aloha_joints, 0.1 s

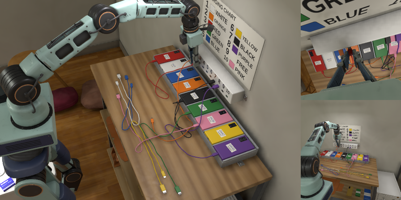R joints -21 63 -18 42 16 67 3, 741 171 183, 18 1 -98, 9 -100 1, 15. Torso joints 436. Base. Camera 240 -873 1087, 19 68 -71, 96 -28 -1
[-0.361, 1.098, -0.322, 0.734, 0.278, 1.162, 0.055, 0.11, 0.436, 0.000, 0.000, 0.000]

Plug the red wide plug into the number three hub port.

[-0.347, 1.131, -0.319, 0.666, 0.280, 1.187, 0.061, 0.00, 0.436, 0.000, 0.000, 0.000]
